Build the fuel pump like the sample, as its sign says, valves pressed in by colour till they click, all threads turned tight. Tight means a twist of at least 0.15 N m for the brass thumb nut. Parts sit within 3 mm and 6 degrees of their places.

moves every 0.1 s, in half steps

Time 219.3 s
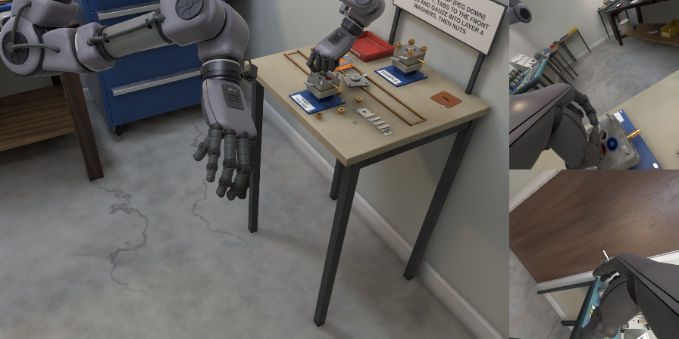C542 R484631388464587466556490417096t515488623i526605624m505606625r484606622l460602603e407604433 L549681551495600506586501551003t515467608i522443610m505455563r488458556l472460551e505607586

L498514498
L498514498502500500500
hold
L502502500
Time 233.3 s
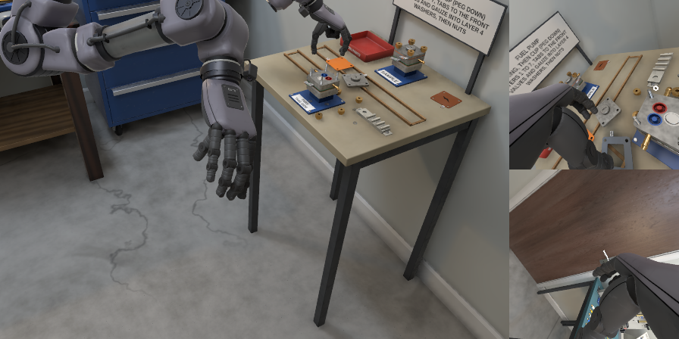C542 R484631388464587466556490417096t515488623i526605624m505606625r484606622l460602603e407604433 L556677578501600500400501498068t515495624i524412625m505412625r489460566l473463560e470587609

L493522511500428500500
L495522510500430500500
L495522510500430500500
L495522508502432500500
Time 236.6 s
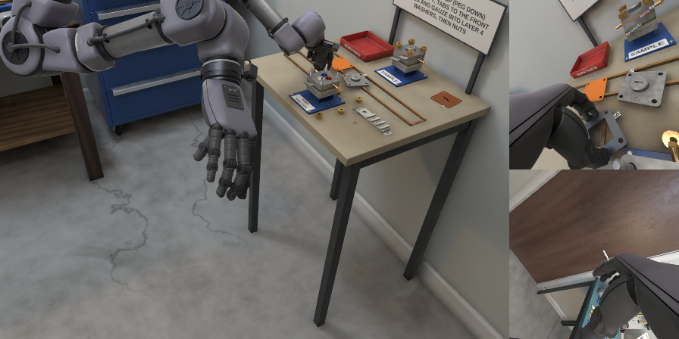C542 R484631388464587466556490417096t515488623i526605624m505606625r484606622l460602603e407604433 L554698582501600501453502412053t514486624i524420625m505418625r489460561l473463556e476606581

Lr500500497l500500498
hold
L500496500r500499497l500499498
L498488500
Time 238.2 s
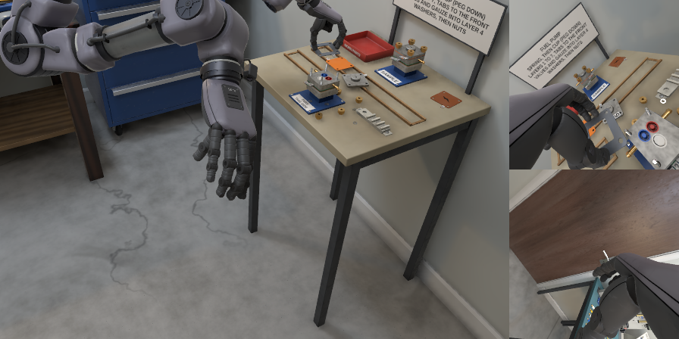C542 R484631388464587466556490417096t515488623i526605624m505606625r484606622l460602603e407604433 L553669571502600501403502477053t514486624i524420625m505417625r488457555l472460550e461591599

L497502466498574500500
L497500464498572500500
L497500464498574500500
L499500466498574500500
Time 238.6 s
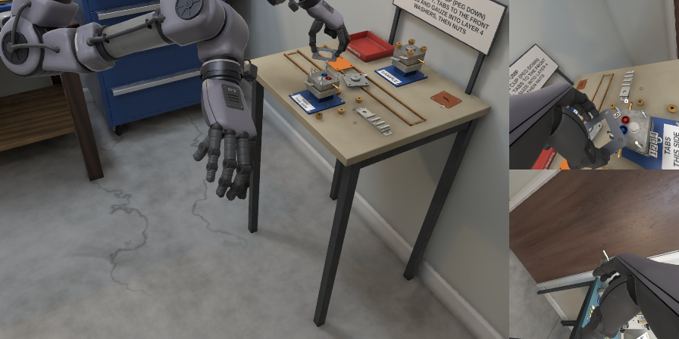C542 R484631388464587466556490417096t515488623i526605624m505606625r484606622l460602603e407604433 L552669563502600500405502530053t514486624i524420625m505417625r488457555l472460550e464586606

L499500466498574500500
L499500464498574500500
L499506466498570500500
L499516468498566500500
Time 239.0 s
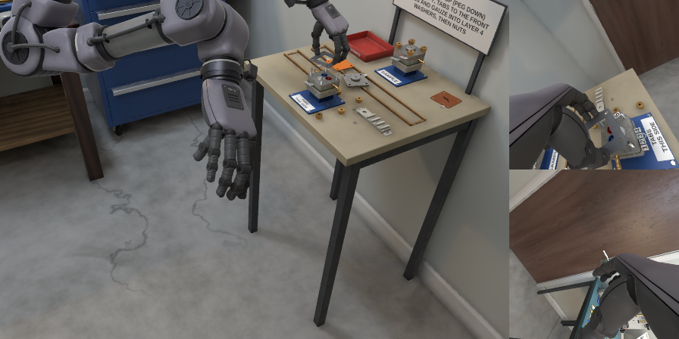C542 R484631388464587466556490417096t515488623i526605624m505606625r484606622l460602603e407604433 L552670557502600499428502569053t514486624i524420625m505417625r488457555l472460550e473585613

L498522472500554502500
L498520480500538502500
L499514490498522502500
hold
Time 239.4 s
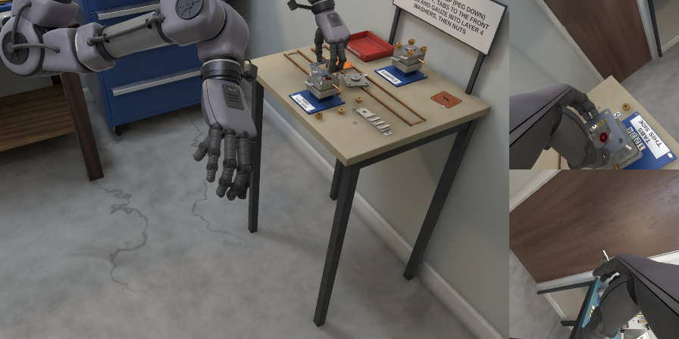C542 R484631388464587466556490417096t515488623i526605624m505606625r484606622l460602603e407604433 L551673553501600498451502587053t514486624i524420625m505417625r488457555l472460550e480587613

L502502500
L500502500500500500500
hold
hold
hold
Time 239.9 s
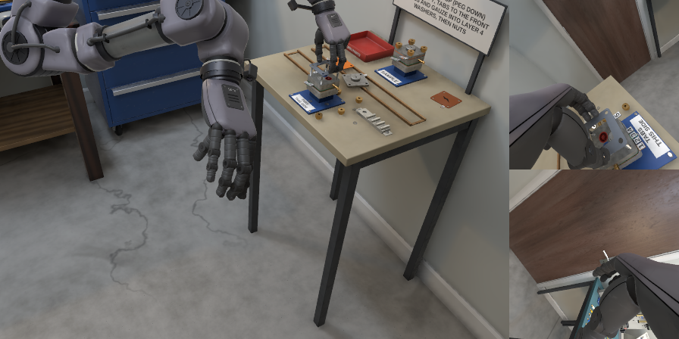C542 R484631388464587466556490417096t515488623i526605624m505606625r484606622l460602603e407604433 L551674553501600498452502588053t514486624i524420625m505417625r488457555l472460550e481587613

L498506502502500502500
L496510502502500504500
L498508502
L500506500
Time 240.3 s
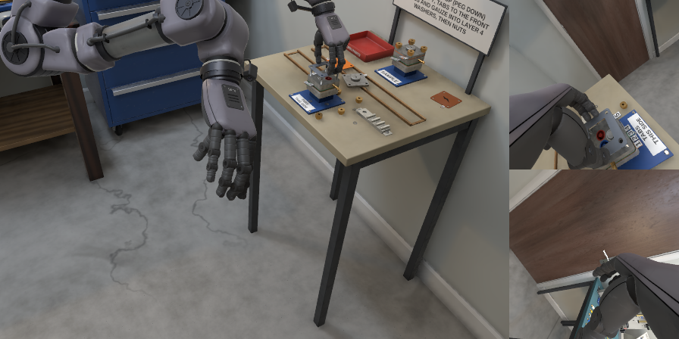C542 R484631388464587466556490417096t515488623i526605624m505606625r484606622l460602603e407604433 L551675553500600499452501588053t514486624i524420625m505417625r488457555l472460550e481588612

hold
L502502500
L500502502
hold
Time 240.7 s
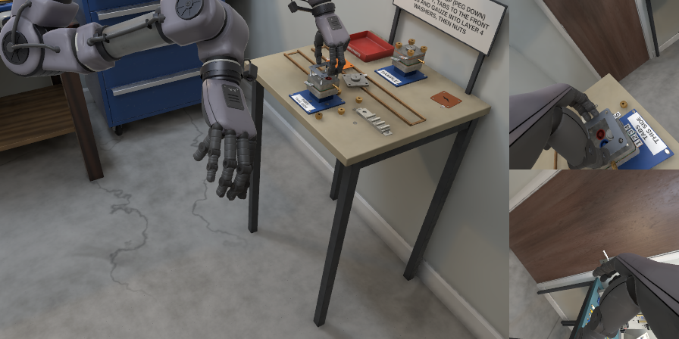C542 R484631388464587466556490417096t515488623i526605624m505606625r484606622l460602603e407604433 L551676553500600499452501588053t514486624i524420625m505417625r488457555l472460550e481588612

L498502500
L498502500
hold
L500502498
hold
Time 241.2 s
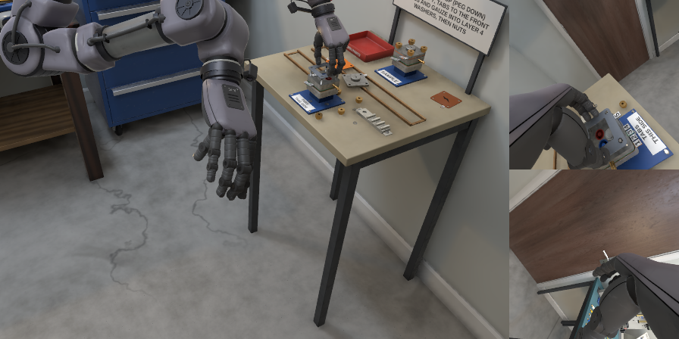C542 R484631388464587466556490417096t515488623i526605624m505606625r484606622l460602603e407604433 L551676553500600499452501588053t514486624i524420625m505417625r488457555l472460550e481588612

L502502500
hold
hold
hold
L500512500
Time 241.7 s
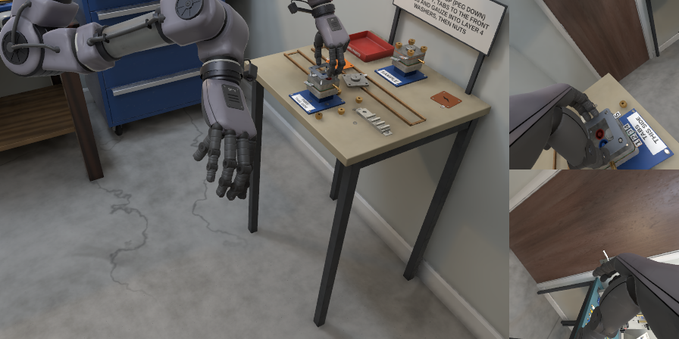C542 R484631388464587466556490417096t515488623i526605624m505606625r484606622l460602603e407604433 L551677553500600499452501588053t514486624i524420625m505417625r488457555l472460550e481588612

L498522500
L498524498
L500516500
L500510500
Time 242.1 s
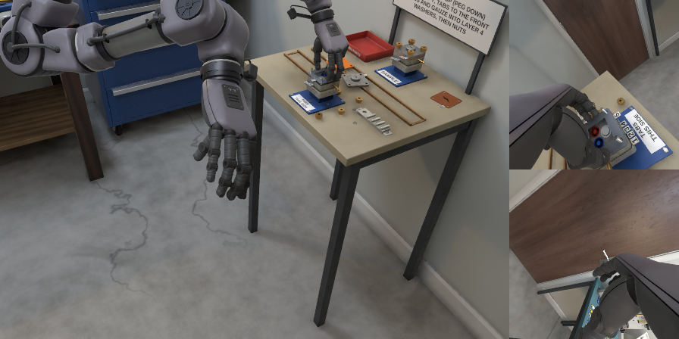C542 R484631388464587466556490417096t515488623i526605624m505606625r484606622l460602603e407604433 L551681553500600499452501588053t514486624i524420625m505417625r488457555l472460550e480591609

hold
L500500500
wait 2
Lt502489499i500504500m500505499r500501503l500500502
Lt501501500i500497500m500499500r500501505l501502505
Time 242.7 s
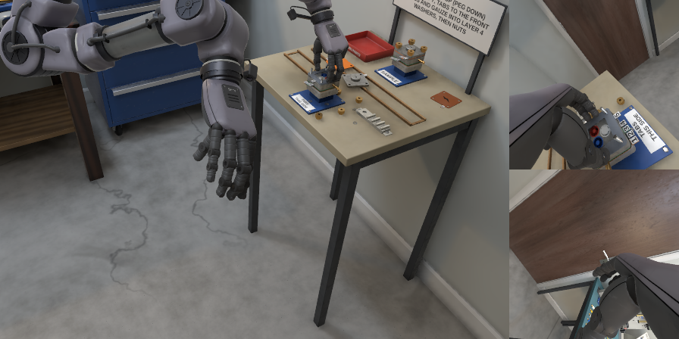C542 R484631388464587466556490417096t515488623i526605624m505606625r484606622l460602603e407604433 L551681553500600499452501588053t514486624i524420625m505417625r488457556l472460551e480591609

Lt501508500i501493500m500495500r500504507l501503506
Lt501510500i501492500m500494500r500502507l501502506
Lt500509500r500501506l500500505
Lt500504500m500498500
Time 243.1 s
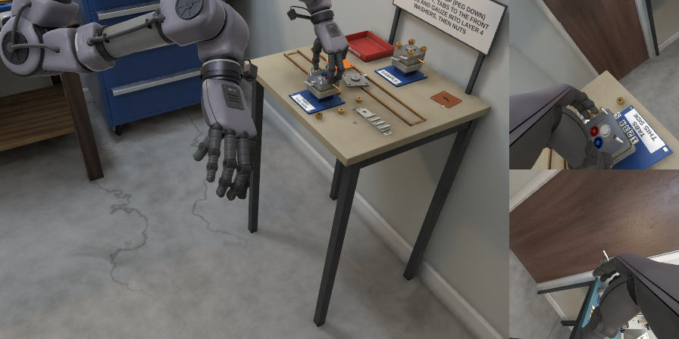C542 R484631388464587466556490417096t515488623i526605624m505606625r484606622l460602603e407604433 L551681553500600499452501588068t515494624i524412625m505412625r489460564l473463558e480591609

hold
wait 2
L500498500
L500490500
L500482500
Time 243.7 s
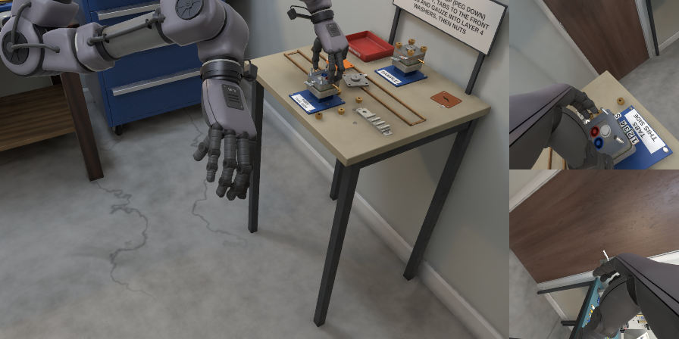C542 R484631388464587466556490417096t515488623i526605624m505606625r484606622l460602603e407604433 L551681553500600499452501588069t515495624i524411625m505411625r489460566l473462560e480591609

L500474500
L500468502
L510460503
L527456506
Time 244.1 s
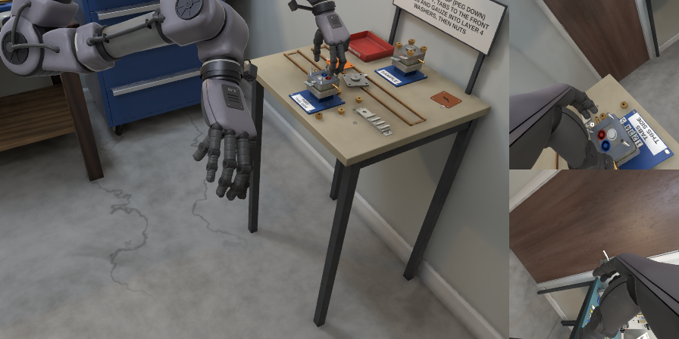C542 R484631388464587466556490417096t515488623i526605624m505606625r484606622l460602603e407604433 L552673554500600499452501588069t515495624i524411625m505411625r489460566l473462560e482586614

L559470511
L590488519500502500500
L610498523
L608500523
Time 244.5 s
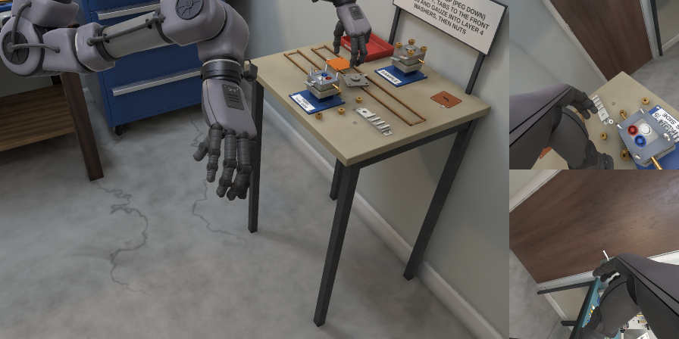C542 R485631388464587466556490417096t515488623i526605624m505606625r484606622l460602603e407604433 L568670557499600499453500588069t515495624i524411625m505411625r489460566l473462560e498584618

L600500526500502498500
L591500531
L570500540
L546500548
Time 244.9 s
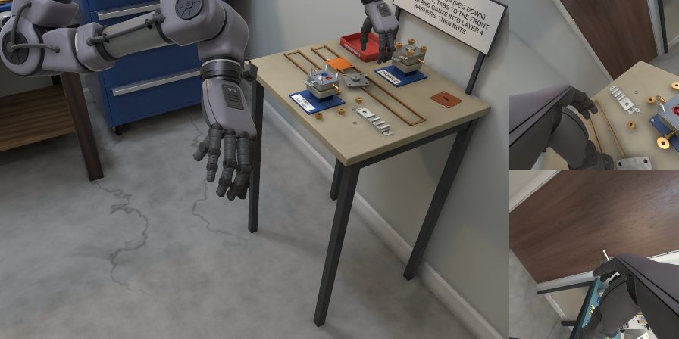C542 R484631388464587466556490417096t515488623i526605624m505606625r484606622l460602603e407604433 L586670563500600499454501589069t515495624i524411625m505411625r489460566l473462560e513583617

L515500561500502500500
L494500573
L469500585500502500500
L451500590
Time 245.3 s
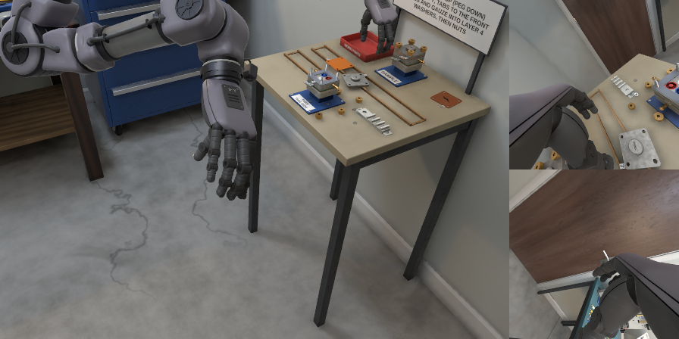C542 R484631388464587466556490417096t515488623i526605624m505606625r484606622l460602603e407603433 L587670579500600499455501589069t515495624i524411625m505411625r489460566l473462560e519571625

L445504593500502500500
L449510589
L458522570
L463538557498502500500
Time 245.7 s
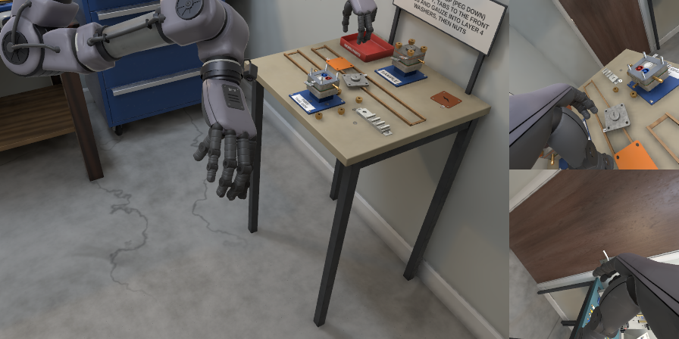C542 R485631388464587466556490417096t515488623i526605624m505606625r484606622l460602603e407603433 L576672597501600499456501590069t515495624i524411625m505411625r489460566l473462560e523557630

L475554538
L484564525
L491556511
L496538502
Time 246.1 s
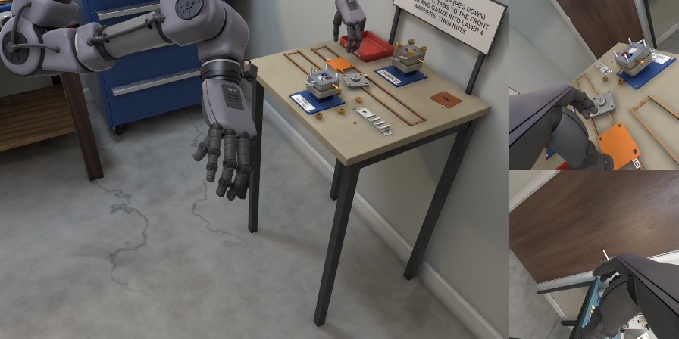C542 R484631388464587466556490417096t515488623i526605624m505606625r484606622l460602603e407604433 L572683602501600498456503590069t515495624i524411625m505411625r489460566l473462560e516571625

L500518502
L500506500
hold
hold
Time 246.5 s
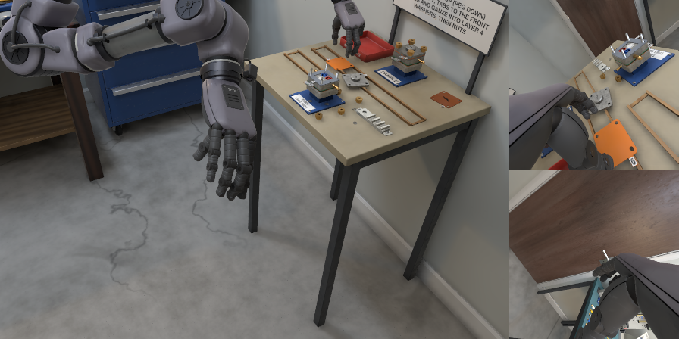C542 R484631388464587466556490417096t515488623i526605624m505606625r484606622l460602603e407604433 L572686603501600498456502590069t515495624i524411625m505411625r489460566l473462560e515574623

L504498498500490500500
L508498495500478500500
L511500491500460500500
L513502487502446500500
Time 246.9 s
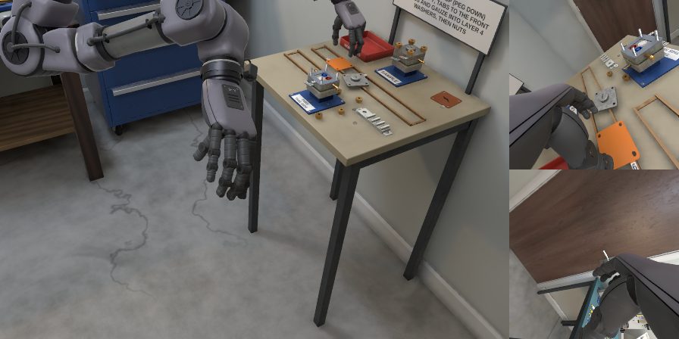C542 R484631388464587466556490417096t515488623i526605624m505606625r484606622l460602603e407604433 L573686602501600498447502585069t515495624i524411625m505411625r489460566l473462560e514573624

L511502487500448500500
L511500489500460498500
L511500491500466498500
L511500491500468498500
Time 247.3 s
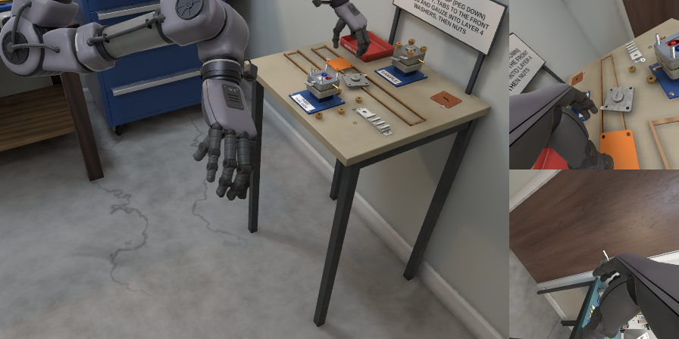C542 R484631388464587466556490417096t515488623i526605624m505606625r484606622l460602603e407604433 L576686600501600499420501560069t515495624i524411625m505411625r489460566l473462560e505576624

L509500489500468500500
L511500489500466500500
L511500491502464498500
L509502491502464498500
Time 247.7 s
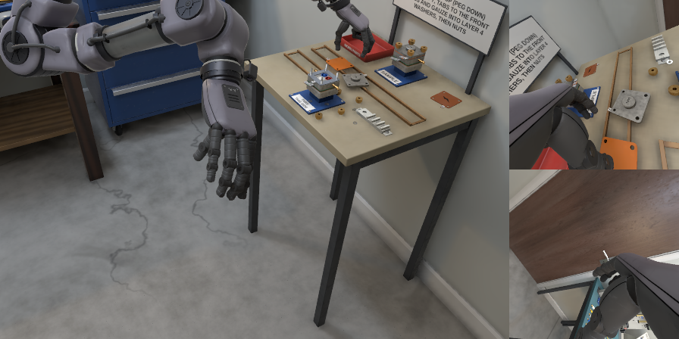C542 R484631388464587466556490417096t515488623i526605624m505606625r484606622l460602603e407604433 L578686598501600499408501539069t515495624i524411625m505411625r489460566l473462560e496584618

L509502489500462498500
L513502487500452500500
L517502485500442500500
L521500482500434498500
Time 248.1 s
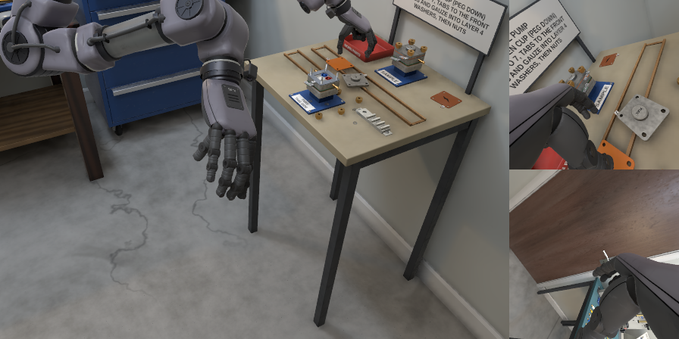C542 R484631388464587466556490417096t515488623i526605624m505606625r484606622l460602603e407604433 L581686595501600500400501506069t515495624i524411625m505411625r489460566l473462560e493590612

L521500482500428498500
L515500487500426498500
L510500495500424500500
L498500504502424500500
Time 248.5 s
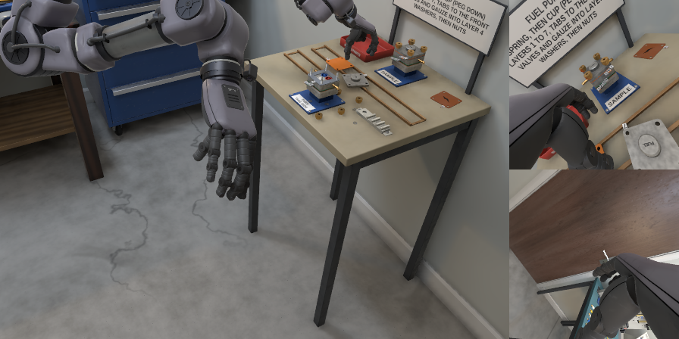C542 R484631388464587466556490417096t515488623i526605624m505606625r484606622l460602603e407604433 L584686593502600500408502460069t515495624i524411625m505411625r489460566l473462560e493598602

L491500513502424500500
L483500517500422500500
L482500522500424502500
L482500522500426502500
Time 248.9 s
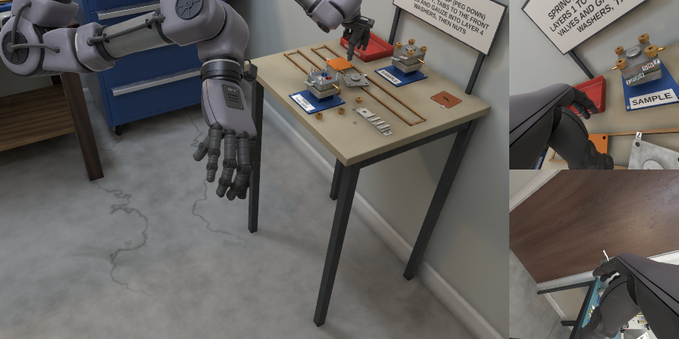C542 R484631388464587466556490417096t515488623i526605624m505606625r484606622l460602603e407604433 L581686596502600501449502414069t515495624i524411625m505411625r489460566l473462560e496603594

L480502522500426502500
L480502522500424502500
L482500522500424502500
L482500522500426502500
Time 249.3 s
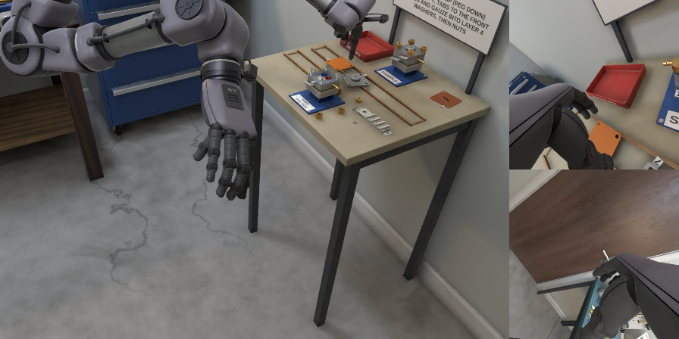C542 R484631388464587466556490417096t515488623i526605624m505606625r484606622l460602603e407604433 L577686600501600502502502400069t515495624i524411625m505411625r489460566l473462560e503605590

L482502522500430502500
L485500517500442502500
L491500513500460502500
L493500509500480502500
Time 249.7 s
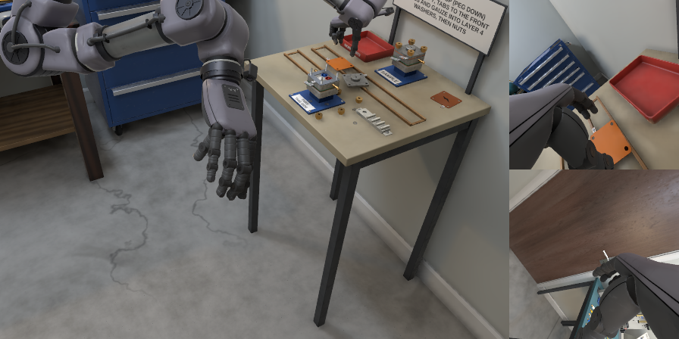C542 R484631388464587466556490417096t515488623i526605624m505606625r484606622l460602603e407604433 L574686604500600502542502409069t515495624i524411625m505411625r489460566l473462560e511605589

hold
L500500500498498500500
hold
L502500500500500500500
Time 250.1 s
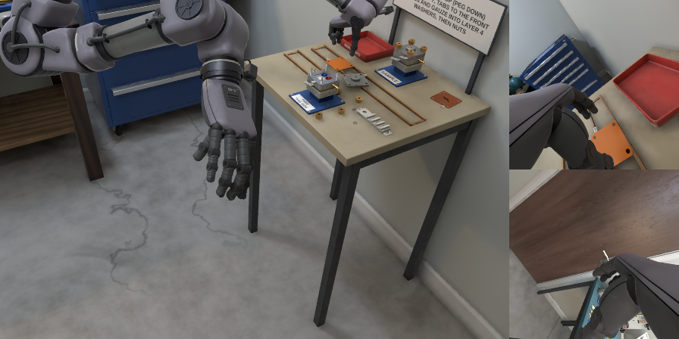C542 R484631388464587466556490417096t515488623i526605624m505606625r484606622l460602603e407604433 L574686604499600501545501411069t515495624i524411625m505411625r489460566l473462560e511604590

hold
hold
L498510500
L498522500
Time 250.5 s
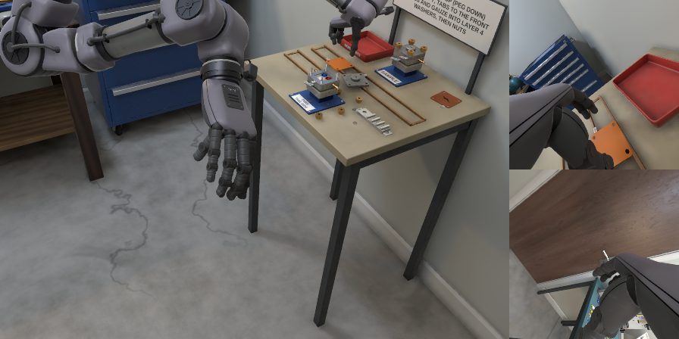C542 R484631388464587466556490417096t515488623i526605624m505606625r484606622l460602603e407604433 L574687604499600502545502411069t515495624i524411625m505411625r489460566l473462560e512605589

L498538498
L500552498
L500548498
L500532500500502500500
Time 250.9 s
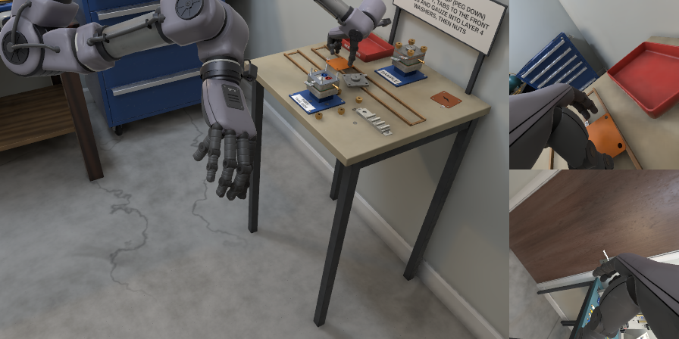C542 R484631388464587466556490417096t515488623i526605624m505606625r484606622l460602603e407604433 L574696604499600502545502411069t515495624i524411625m505411625r489460566l473462560e515607582

L500514500
L500506500
hold
hold
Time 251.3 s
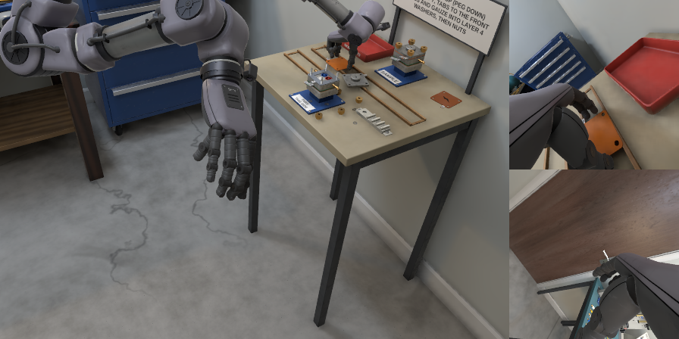C542 R484631388464587466556490417096t515488623i526605624m505606625r484606622l460602603e407604433 L573698604499600502544502410069t515495624i524411625m505411625r489460566l473462560e516607581

Lt500498500i500501500
Lt500495500i500504500m500504500
Lt500492500i499508500m500507500
L500500502t500490500i499510500m500510500
Lt500495500i499506500
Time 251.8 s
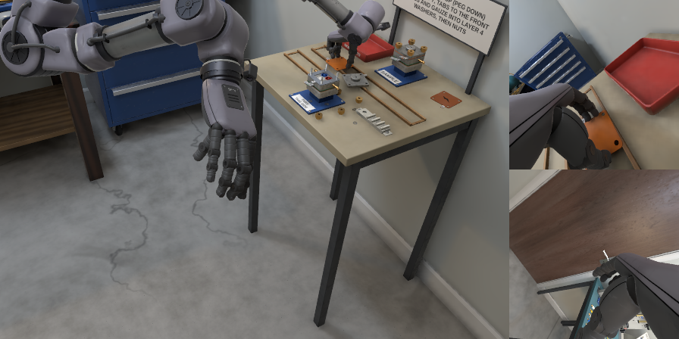C542 R484631388464587466556490417096t515488623i526605624m505606625r484606622l460602603e407604433 L573698604499600502544502410054t515488624i523420625m505418625r489460566l473462560e516607581

Lt500495500i500501500m500502500r500500499l500500499
Lt500493500i500501500m500502499r500500497l500500497
Lt500491499
Lt501491499i500502500m500503499r500500497
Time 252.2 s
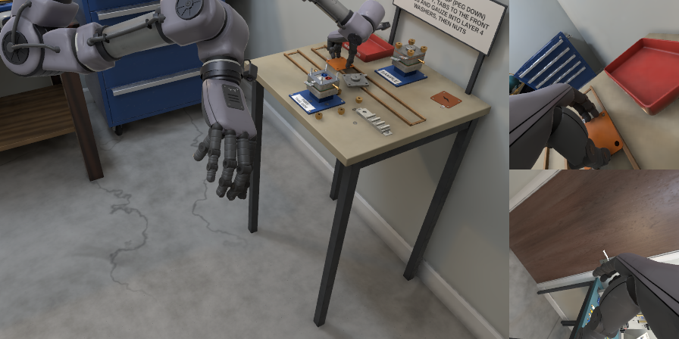C542 R484631388464587466556490417096t515488623i526605624m505606625r484606622l460602603e407604433 L574698604499600501544502410053t515486624i523420625m505417625r489460563l473462557e516607581

Lt501490499i500503500m500504499r500500497l500500498
Lt501489499m500505499l500500498
Lt501488499i500504500m500506499r500500497l500500498
L498494500t501487499i500505500m500507499r500499498l500500498
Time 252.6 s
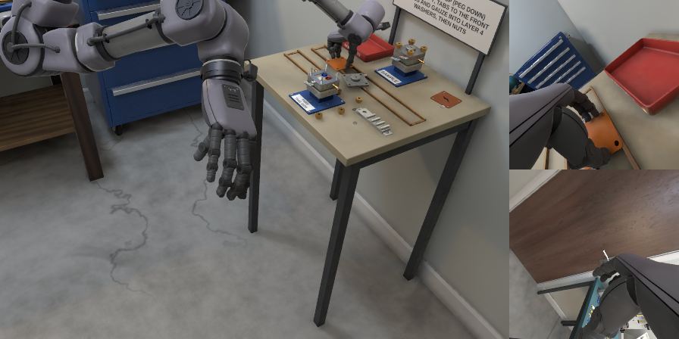C542 R484631388464587466556490417096t515488623i526605624m505606625r484606622l460602603e407604433 L574698604499600501544502410053t515486624i524420626m505417625r489460560l473462555e516607581

L498486500t501486498i500506499r500499498l500499498
L498466498500504500500t501485498m500508498r500499498l500499498
L500446496500512500500t501483497i500507499r500499498l500499498
L495424492500526500500t502483497m500509498r500499498
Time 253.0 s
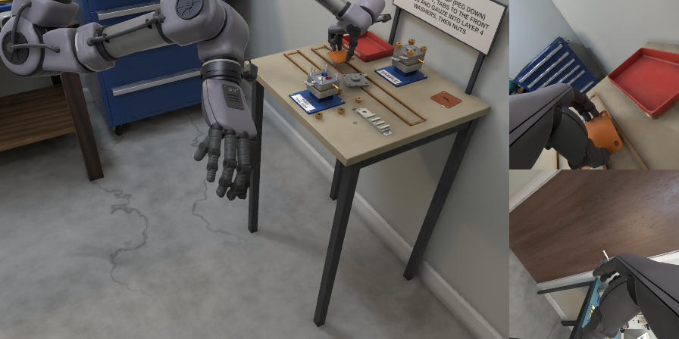C542 R484631388464587466556490417096t515488623i526605624m505606625r484606622l460602603e407604433 L573691604499600502541502409052t514485624i524420625m505417625r488459558l473461553e511606586

L493406485500540500500
L490406481500552500500r500499499l500499499
L488422479500560500500
L488448475500564502500
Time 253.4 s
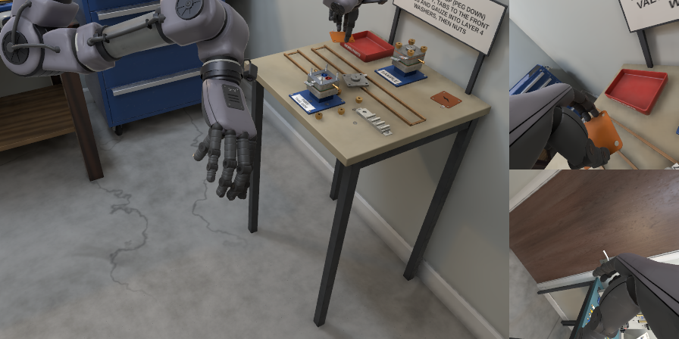C542 R484631388464587466556490417096t515488623i526605624m505606625r484606622l460602603e407604433 L571672600500600502501502400052t514485624i524420625m505417625r488457556l472460551e499600599

L488472473500570502500
L488490473498574500500
L486498473498574500500
L486500473500576500500
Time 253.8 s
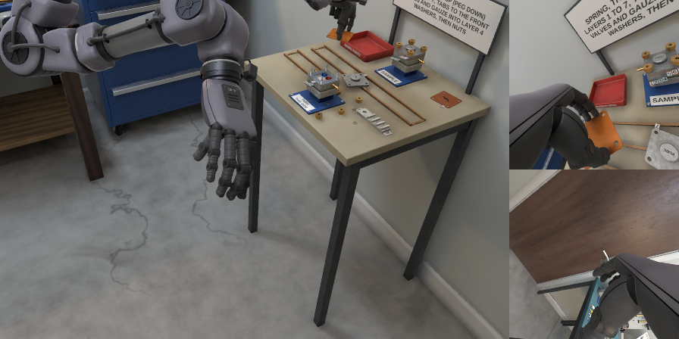C542 R484631388464587466556490417096t515488623i526605624m505606625r484606622l460602603e407604433 L569669595500600502456502410052t514485624i524420625m505417625r488457556l472460551e487596605

L486502471500576498500
L486502473498576498500
L486500473498576500500
L488500473498576500500
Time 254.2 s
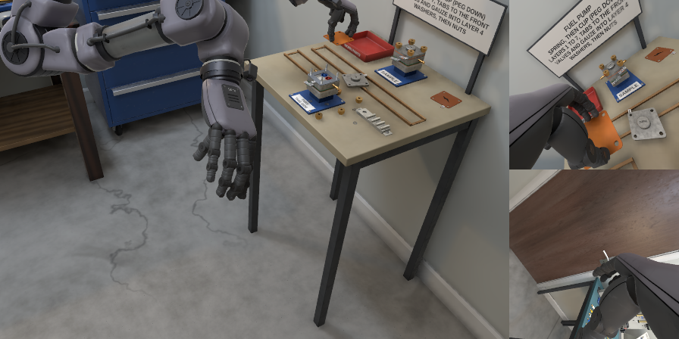C542 R484631388464587466556490417096t515488623i526605624m505606625r484606622l460602603e407604433 L566669588501600502412502452052t514485624i524420625m505417625r488457556l472460551e479588611

L486500471498578500500
L486500473498576500500
L488500475498574500500
L488502473498576500500
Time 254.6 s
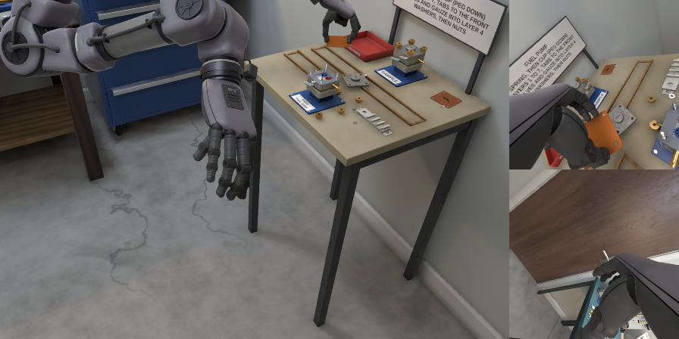C542 R484631388464587466556490417096t515488623i526605624m505606625r484606622l460602603e407604433 L563669582502600501400502506052t514485624i524420625m505417625r488457556l472460551e479579620

L486502473498576500500
L488502475498572500500
L490500477498566500500
L492500479498560500500
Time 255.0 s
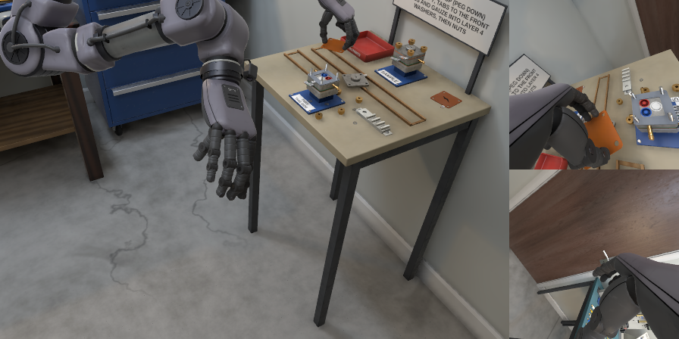C542 R484631388464587466556490417096t515488623i526605624m505606625r484606622l460602603e407604433 L560669576502600499416502554052t514485624i524420625m505417625r488457556l472460551e484574625

L490500481500560500500
L490500479500562500500
L488500477500566500500
L488500477500568502500
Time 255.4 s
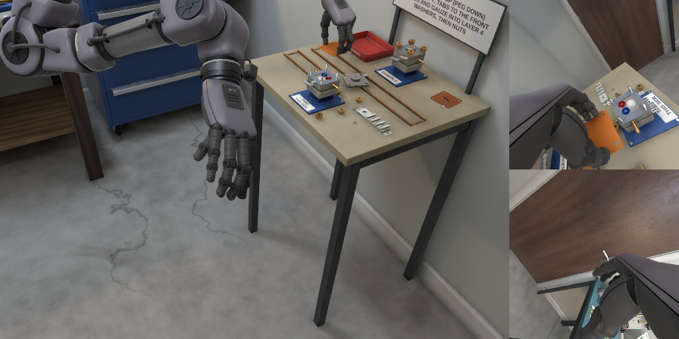C542 R484631388464587466556490417096t515488623i526605624m505606625r484606622l460602603e407604433 L558670572502600498448502585052t514485624i524420625m505417625r488457556l472460551e495569629

L488500475502570502500
L488498473500574502500
L486498471498576502500
L488498471498576502500
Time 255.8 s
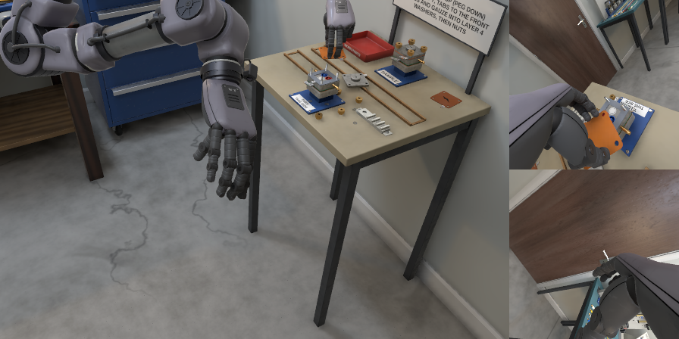C542 R484631388464587466556490417096t515488623i526605624m505606625r484606622l460602603e407604433 L555669566501600498498502600052t514485624i524420625m505417625r488457556l472460551e508567629

L488500471500578502500
L486502473500578502500
L488504473500576502500
L488508473502576502500
